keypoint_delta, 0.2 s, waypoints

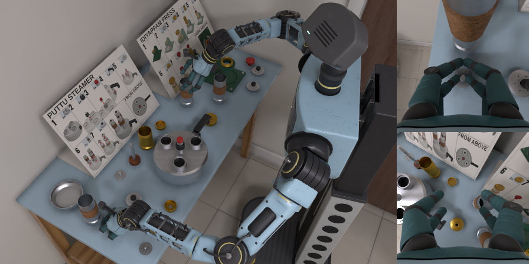R -43 1061 1072, -56 83 -1, -2 0 100, 65, tips 19 -41 131, 19 41 131, -19 41 131, -19 -41 131. L -295 1232 575, -54 81 24, 41 0 91, 0, tips 19 7 130, 19 -6 130, -19 -12 132, -19 12 132. Base. Camera 2022, 0 79 62, 100 0 0

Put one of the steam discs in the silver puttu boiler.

R500500500500500505500500496t500500500r500500500 L501496501t500498499i500503498m500508497r500492497 B500500500
